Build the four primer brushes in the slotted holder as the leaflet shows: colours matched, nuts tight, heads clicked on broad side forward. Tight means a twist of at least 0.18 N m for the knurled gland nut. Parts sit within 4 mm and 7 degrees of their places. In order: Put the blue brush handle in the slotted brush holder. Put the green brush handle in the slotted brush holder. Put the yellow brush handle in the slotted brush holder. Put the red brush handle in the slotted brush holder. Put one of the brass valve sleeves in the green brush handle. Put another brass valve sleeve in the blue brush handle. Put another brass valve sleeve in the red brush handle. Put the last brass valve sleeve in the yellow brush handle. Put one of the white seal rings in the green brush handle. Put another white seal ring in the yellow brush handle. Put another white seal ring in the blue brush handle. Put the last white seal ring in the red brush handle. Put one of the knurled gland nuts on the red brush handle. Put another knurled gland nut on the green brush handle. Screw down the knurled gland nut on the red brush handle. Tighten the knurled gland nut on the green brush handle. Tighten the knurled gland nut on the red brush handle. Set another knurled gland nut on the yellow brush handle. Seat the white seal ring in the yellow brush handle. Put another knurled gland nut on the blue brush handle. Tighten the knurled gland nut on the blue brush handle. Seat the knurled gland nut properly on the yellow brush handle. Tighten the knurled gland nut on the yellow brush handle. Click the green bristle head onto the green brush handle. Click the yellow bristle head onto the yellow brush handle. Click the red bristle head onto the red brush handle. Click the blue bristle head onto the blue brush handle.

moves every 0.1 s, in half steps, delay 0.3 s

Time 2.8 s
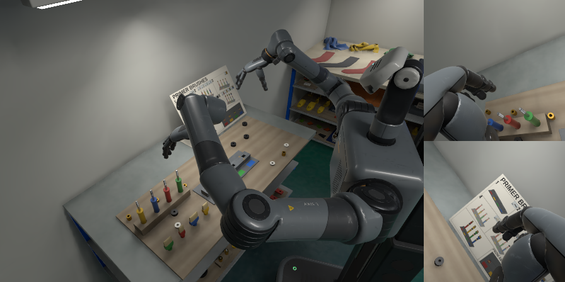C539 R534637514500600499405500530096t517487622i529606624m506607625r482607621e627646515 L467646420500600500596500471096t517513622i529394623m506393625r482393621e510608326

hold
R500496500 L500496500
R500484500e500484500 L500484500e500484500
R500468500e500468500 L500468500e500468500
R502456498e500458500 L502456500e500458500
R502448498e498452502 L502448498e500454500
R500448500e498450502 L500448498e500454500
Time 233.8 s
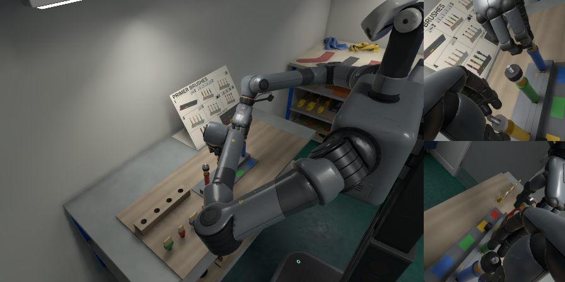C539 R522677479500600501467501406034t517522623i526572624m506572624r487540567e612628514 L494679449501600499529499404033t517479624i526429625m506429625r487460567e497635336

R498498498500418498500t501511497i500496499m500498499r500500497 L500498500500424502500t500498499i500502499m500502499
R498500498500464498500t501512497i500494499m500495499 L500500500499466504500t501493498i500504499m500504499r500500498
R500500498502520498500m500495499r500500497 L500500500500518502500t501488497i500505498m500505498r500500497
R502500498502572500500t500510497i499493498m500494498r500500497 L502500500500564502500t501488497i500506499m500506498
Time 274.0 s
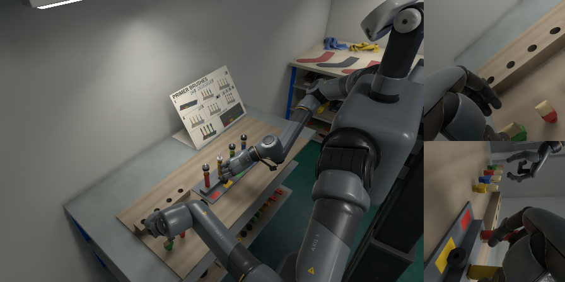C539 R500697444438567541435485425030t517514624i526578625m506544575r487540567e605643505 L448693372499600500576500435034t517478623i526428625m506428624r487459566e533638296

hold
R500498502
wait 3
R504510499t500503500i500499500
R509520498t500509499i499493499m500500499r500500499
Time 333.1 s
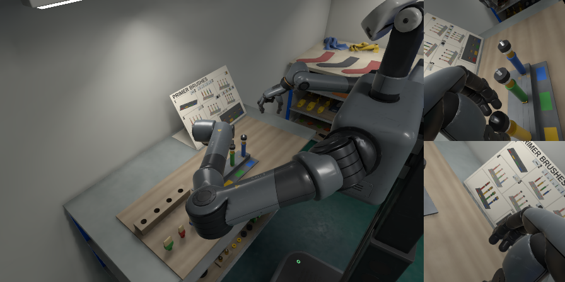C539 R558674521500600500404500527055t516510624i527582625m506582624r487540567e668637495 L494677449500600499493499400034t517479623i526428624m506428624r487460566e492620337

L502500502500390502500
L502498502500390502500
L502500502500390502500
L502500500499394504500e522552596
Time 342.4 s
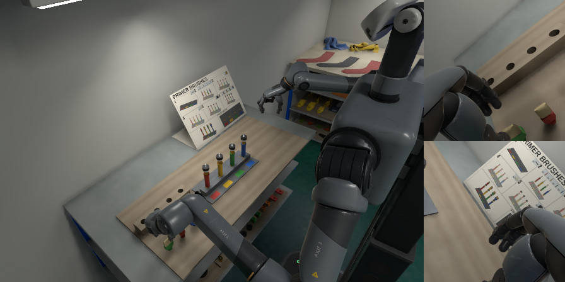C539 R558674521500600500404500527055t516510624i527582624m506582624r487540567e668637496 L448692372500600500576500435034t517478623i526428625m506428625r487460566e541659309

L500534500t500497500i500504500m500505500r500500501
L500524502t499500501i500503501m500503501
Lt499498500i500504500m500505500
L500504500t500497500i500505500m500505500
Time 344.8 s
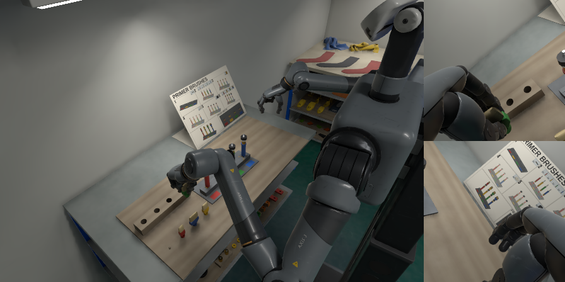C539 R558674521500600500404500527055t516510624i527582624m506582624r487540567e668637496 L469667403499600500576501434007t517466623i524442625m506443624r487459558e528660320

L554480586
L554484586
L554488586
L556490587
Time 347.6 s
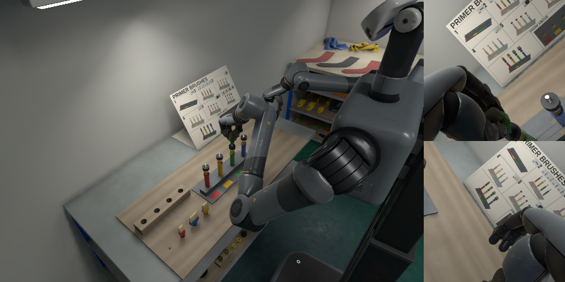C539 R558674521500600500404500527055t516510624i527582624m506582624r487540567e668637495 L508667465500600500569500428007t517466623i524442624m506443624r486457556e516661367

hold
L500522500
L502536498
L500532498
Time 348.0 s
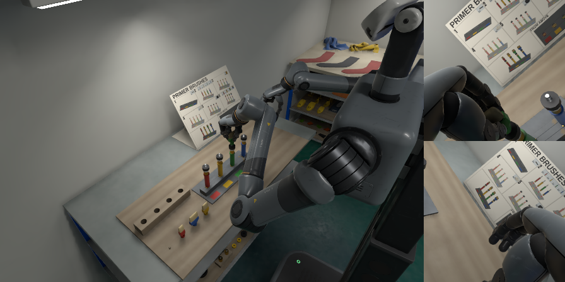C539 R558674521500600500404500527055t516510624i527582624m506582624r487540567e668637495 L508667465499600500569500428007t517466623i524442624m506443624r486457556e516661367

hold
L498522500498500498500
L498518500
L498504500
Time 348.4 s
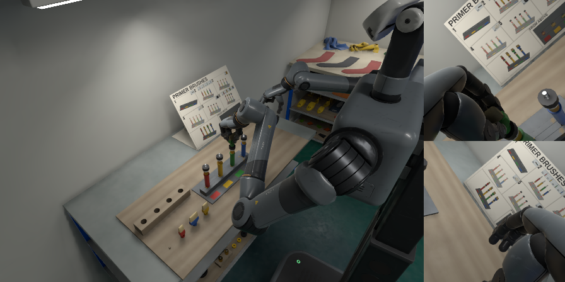C539 R558673521500600500404500527055t516510624i527582624m506582624r487540567e668637495 L508670464499600501569501428006t517466623i524442624m506443624r486457556e517662366

L500492500
L500490500
L500490500
hold
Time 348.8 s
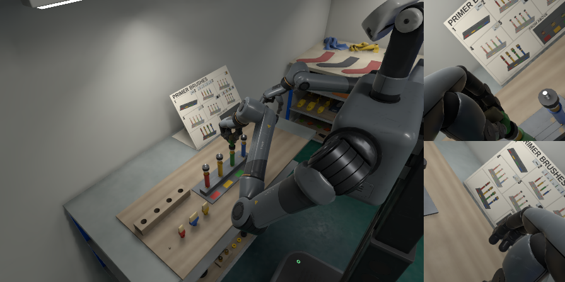C539 R558674521500600500404500527055t516510624i527582624m506582624r487540567e668637495 L508669464500600500569500428007t517466623i524442624m506443624r486457556e517662366

hold
hold
hold
L500506500t502485495i499508497m500507497
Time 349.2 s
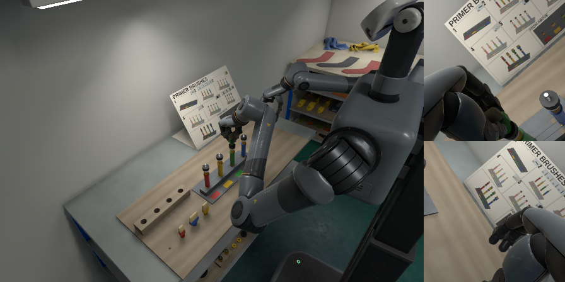C539 R558673521500600500404500527055t516510624i527582624m506582624r487540567e668637496 L508668464500600500569500428007t517466623i524442624m506443624r486457556e516661367

L500510500t500501500i500501500m500501500
L500508498i500499500m500499500
Lt500501500i500498500m500498500
L500502500t500501500i500498500m500497500
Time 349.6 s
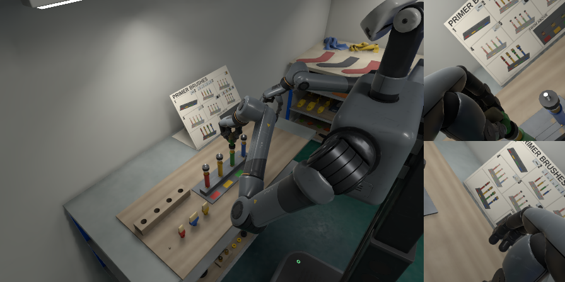C539 R558674521500600500404500527055t516510624i527582624m506582624r487540567e668637496 L508669465500600500569500428007t517466623i525442625m506442624r486457556e517661366

L500498502t500499500i500500499m500500499
L500474500t500505500i501494500m500494500r500501502e488490510
L498448498t500511500i501489500m500489500r500501505
L487434485r500503507
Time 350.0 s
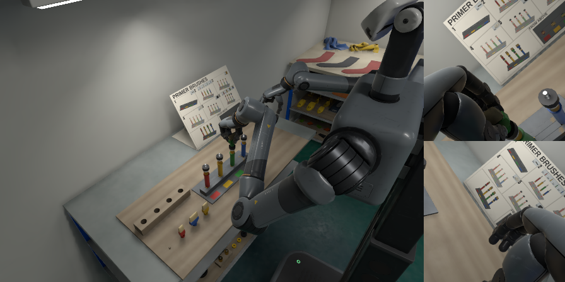C539 R558674521500600500404500527055t516510624i527582624m506582624r487540567e668637495 L508669464500600500569500428012t516469623i525440625m506440624r486457556e517662366

L471438470500498500500t500506500i501493500m500493500r500502507
L451462448r500501505
L434488430500498500500r500500503
L430512419500496500500r500500502
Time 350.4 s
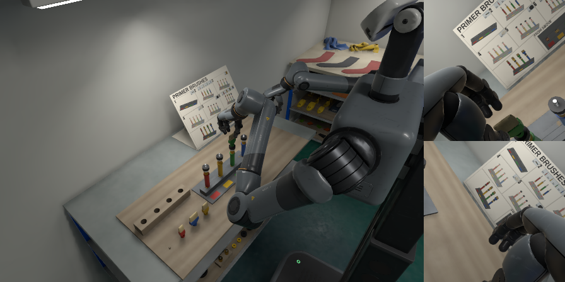C539 R558674521500600500404500527055t516510624i527582625m506582624r487540567e668637496 L505657461500600500570500428033t516478623i526429625m506429624r487460563e513658368

L435526416500496500500
L441536417498496500500
L447540416498496500500
L454546413500494500500
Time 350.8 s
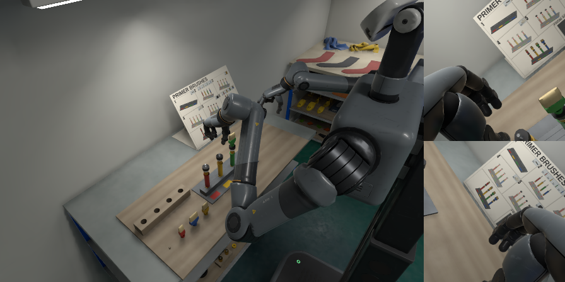C539 R558674521500600500404500527055t516510624i527582625m506582624r487540567e668637496 L491658445500600501571500430033t516478623i526428625m506429624r487460566e513660352

L464552411
L475558411500496500500
L484564413500496500500
L494576425500496502500e566494421
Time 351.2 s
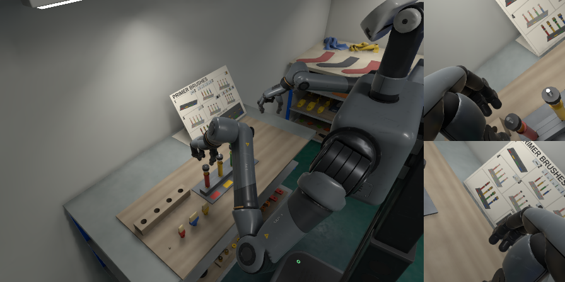C539 R558674521500600500404500527055t516510624i527582624m506582624r487540567e668637496 L481668426500600500573500432033t516478623i526428625m506428624r487460567e522662332

L499584441500496502500
L501578464
L501564484
L501536496
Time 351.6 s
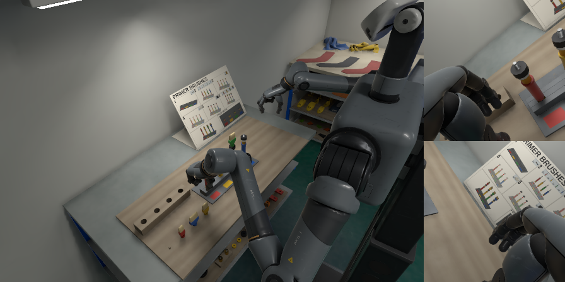C539 R558673521500600500404500527055t516510624i527582624m506582624r487540567e668637496 L479682411500600500575500434033t516478623i526428625m506428624r487460567e532662319

L500512498500498500500
hold
hold
L500522498t500498500i500502500m500502500
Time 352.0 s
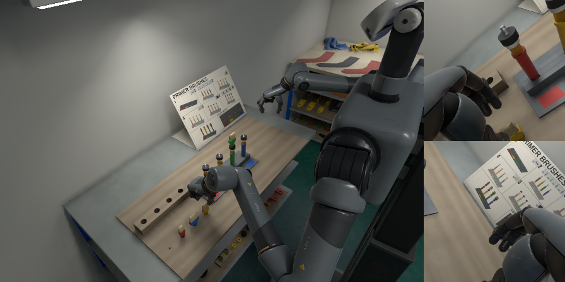C539 R558674521500600500404500527055t516510624i527582624m506582624r487540567e668637496 L479693407500600500575500434033t516478623i526428625m506428624r487460567e540662313

L501546496t501497500i500501500m500501500
L501552496t501488498i500506499m500505499r500500498
L502544498t500497500i500504500m500504500r500499500
L500532500t500497500i500504500
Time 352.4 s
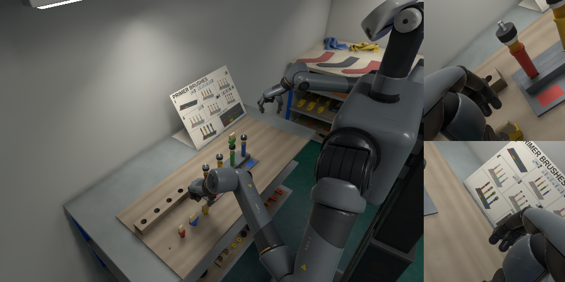C539 R558674521500600500404500527055t516510624i527582624m506582624r487540567e668637496 L479698406500600500576500435031t517477623i526429625m506430624r487460567e542662313

L500524500t500500501i500503501m500503501r500500501
L500514500i500504501m500504501
Lt500498500i500505500m500504500
Lt500497500i499506500m500505500
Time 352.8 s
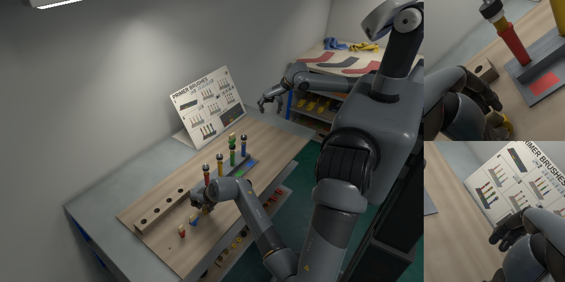C539 R558674521500600500404500527055t516510624i527582624m506582624r487540567e668637496 L480705406500600500576500435022t517472623i525434625m506434624r487459566e544664313

Lt500496500i499507499m500506499
Lm500505500
L500496500t500497500i499506500m500505500
L500486500t500496499i500502499m500501499
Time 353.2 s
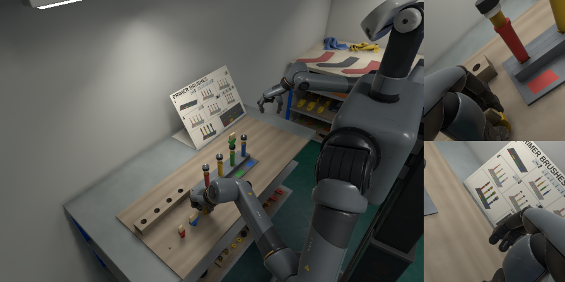C539 R558674521500600500404500527055t516510624i527582625m506582624r487540567e668637496 L480706406500600500576500435013t517469623i525440625m506439625r487460567e545664314

L500470502t501484495i499507497m500506497r500500498
L496444507t503473489i499512494m500511494r500500497
L493420515t504470487i499514494m500513493
L490408529498500500500i499516494m500514493r500500497
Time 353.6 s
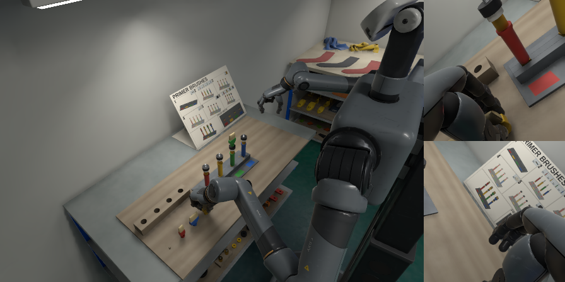C539 R558674521500600500404500527055t516510624i527582624m506582624r487540567e668637496 L480703406500600500576501435009t517468623i524443625m506442624r487460566e544663313

L490406541r500500497
L494406550
L501408555500502498500i499516493r500500497
L510410561
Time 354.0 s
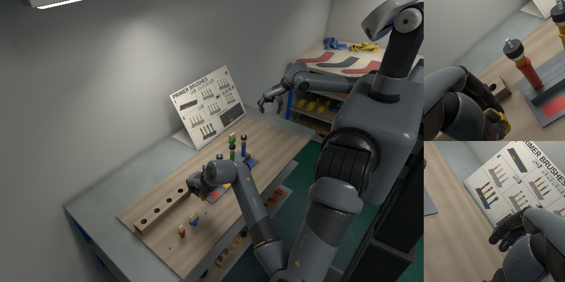C539 R558674521500600500404500527055t516510624i527582624m506582624r487540567e668637496 L478684412499600500576500435007t517466623i524442625m506442624r487460562e534663319

L520414565500502500500
L529422569r500499498
L539430571500502500500
L546444574
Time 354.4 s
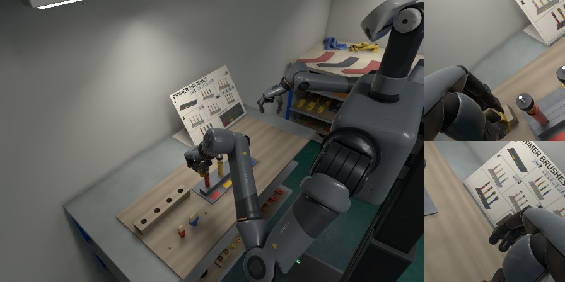C539 R558674521500600500404500527055t516510624i527582624m506582624r487540567e668637496 L479664425500600500575500434007t517466623i524443625m506442624r487460559e520661334

L550464575500502500500r500499498
L548498567e487490557
L539530551
L523550527
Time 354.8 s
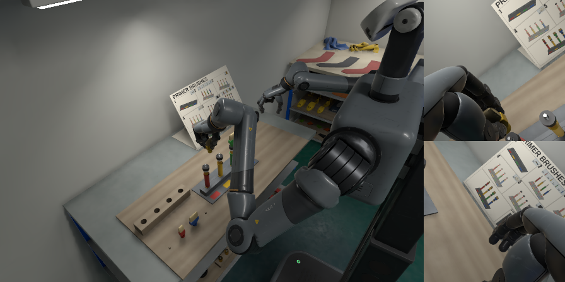C539 R558674521500600500404500527055t516510624i527582624m506582624r487540567e668637496 L488653440500600500575500434007t517466623i524443625m506442624r487459558e513659349

L510552510
L504534503
hold
hold
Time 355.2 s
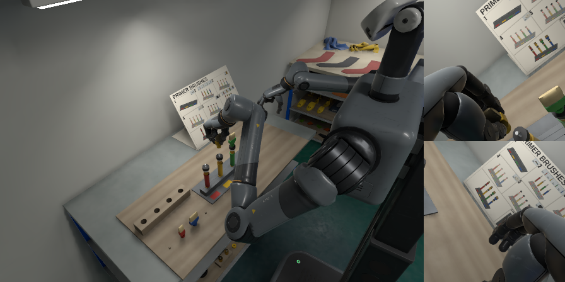C539 R558674521500600500404500527055t516510624i527582624m506582624r487540567e668637496 L495660449500600500575500433007t517466623i524443625m506442624r487458556e512659356

L500500500
hold
hold
hold
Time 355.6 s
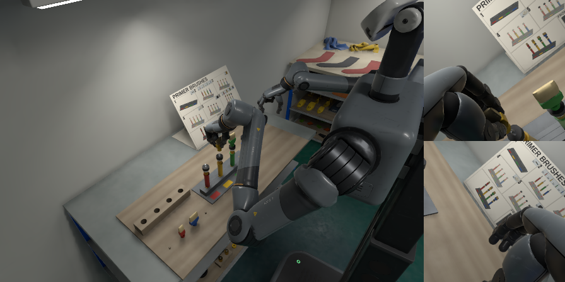C539 R558674521500600500404500527055t516510624i527582625m506582624r487540567e668637496 L495663449500600500574500433007t517466623i524443625m506442624r487458556e514660355

hold
L502508498502498500500
L505516497504496503500
L500518498
L498514500
L496512499
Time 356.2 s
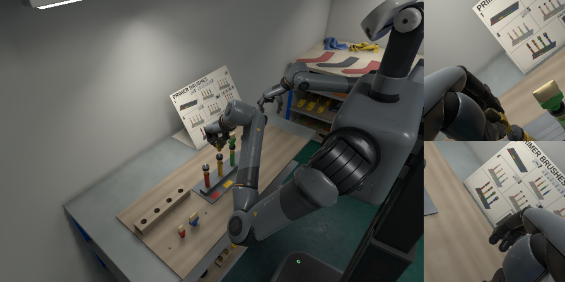C539 R558674521500600500404500527055t516510624i527582624m506582624r487540567e668637496 L495664449500600501575501434007t517466623i524443625m506442624r487458556e515661353

L496510501
L496510501
L498508500
L500508498
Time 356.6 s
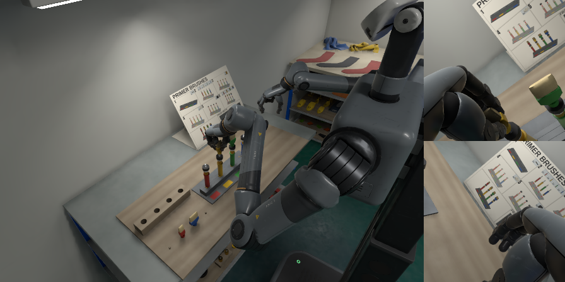C539 R558674521500600500404500527055t516510624i527582624m506582624r487540567e668637495 L494667449499600502576502435007t517466623i524443625m506442624r487458556e515661352

hold
hold
hold
L500522500
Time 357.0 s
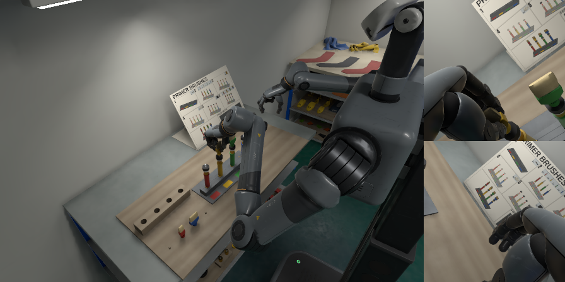C539 R558674521500600500404500527055t516510624i527582625m506582624r487540567e668637495 L494668449499600502576502435007t517466623i524443625m506442624r487458556e516662352

L500536500
L500532498t505473489i499517493r500499500
hold
Lt504472488i499516494
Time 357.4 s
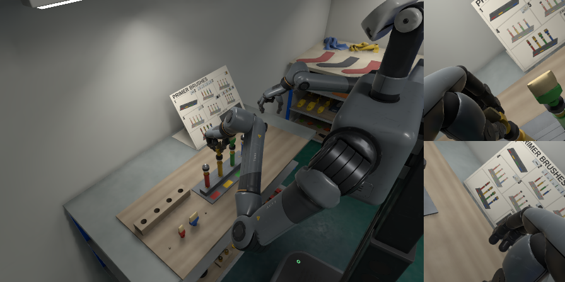C539 R558673521500600500404500527055t516510624i527582624m506582624r487540567e668637495 L494670449498600502576503435007t517466623i524442625m506442624r487458556e516662351

L498520500
L498506500
L498492498
L498492500
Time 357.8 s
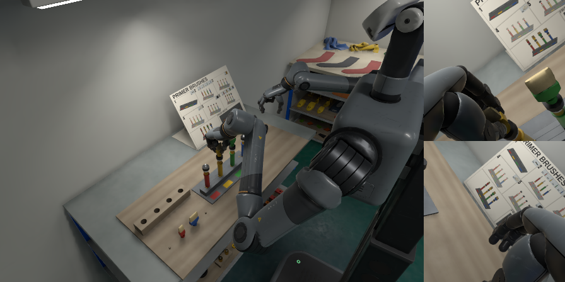C539 R558674521500600500404500527055t516510624i527582624m506582624r487540567e668637495 L495670449498600503576504435007t517466623i524442625m506442624r486457556e516662351

L500492500
hold
hold
hold
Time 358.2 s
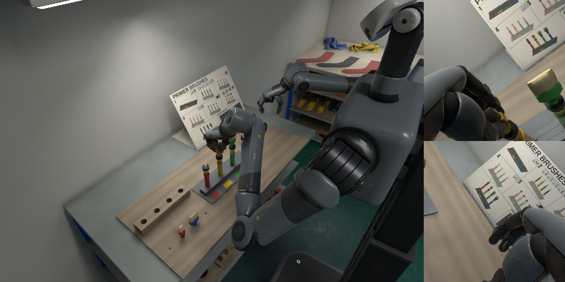C539 R558674521500600500404500527055t516510624i527582624m506582624r487540567e668637496 L494669449499600502576502435007t517466623i524442625m506442624r486457556e516662351

hold
L500506500t503479492i499512495m500511495
L500510500t501493498i500504499m500504499
L500508500t500501500i500499500m500499500
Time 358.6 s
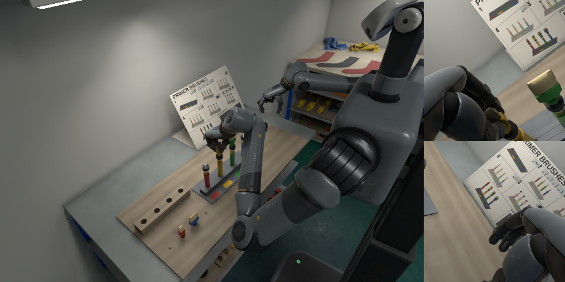C539 R558674521500600500404500527055t516510624i527582624m506582624r487540567e668637496 L494669449499600502576502435007t517466623i524442625m506442624r486457556e516662351

Lt500501500i500499500m500499500
Lt500501500i500498500m500498500
L500500500t500499500i500500499m500500499
L500476500t500503500i500497500m500497500
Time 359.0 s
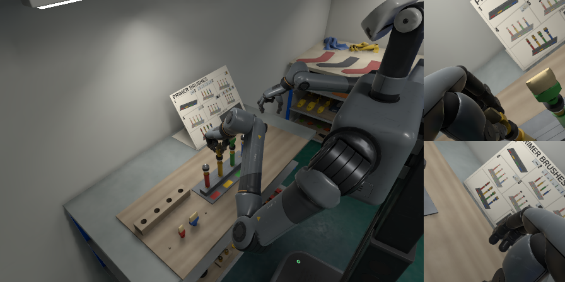C539 R558673521500600500404500527055t516510624i527582624m506582624r487540567e668637496 L494670449498600502576502435010t517468623i525441625m506441624r486457556e516662351

L498450498t500509500i501490500m500491500r500502504
L494432491t500514500i501487500m500488500r500501505
L487430483t500508500i501490499m500491500r500501505
L472454466r500501506
